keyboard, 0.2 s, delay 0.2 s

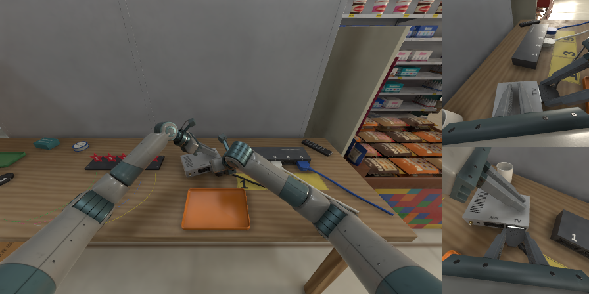R -6 521 578, -24 76 60, 93 0 37, 47. L -37 494 661, 66 66 35, 47 1 -88, 15. Camera 553, 0 57 82, 100 0 0

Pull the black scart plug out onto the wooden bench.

R> d2 s6 x10 L> x1
